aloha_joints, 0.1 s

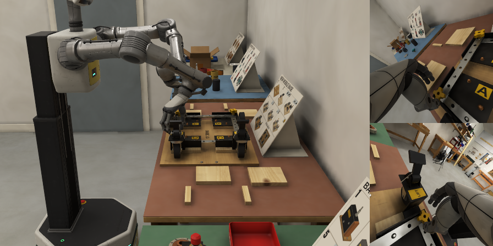R joints 89 59 -110 83 -73 96 1, 539 -339 929, 0 0 -100, -83 -56 0, 50, tips 13 18 134, 26 84 135, 7 84 135, -11 43 71. L joints 97 23 -98 91 -100 98 -28, 543 26 930, 1 0 -100, -41 -91 0, 49, tips 13 -18 134, 25 -83 135, 7 -84 135, -11 -43 71. Torso joints 736. Base. Camera 632 -1946 1508, -3 94 -33, 100 2 -2
[1.686, 0.408, -1.713, 1.589, -1.747, 1.706, -0.481, 0.47, 0.013, -0.018, 0.134, 0.025, -0.083, 0.135, 0.007, -0.084, 0.135, -0.011, -0.043, 0.071, 1.557, 1.023, -1.916, 1.455, -1.271, 1.671, 0.016, 0.48, 0.013, 0.018, 0.134, 0.026, 0.084, 0.135, 0.007, 0.084, 0.135, -0.011, 0.043, 0.071, 0.736, 0.000, 0.000, 0.000]

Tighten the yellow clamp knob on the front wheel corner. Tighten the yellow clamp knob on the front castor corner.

[1.669, 0.395, -1.723, 1.569, -1.759, 1.696, -0.486, 0.48, 0.014, -0.018, 0.134, 0.025, -0.083, 0.135, 0.007, -0.084, 0.136, -0.011, -0.043, 0.071, 1.539, 1.010, -1.917, 1.443, -1.277, 1.656, 0.017, 0.49, 0.013, 0.017, 0.134, 0.026, 0.084, 0.135, 0.007, 0.084, 0.135, -0.011, 0.043, 0.071, 0.736, 0.000, 0.000, 0.000]
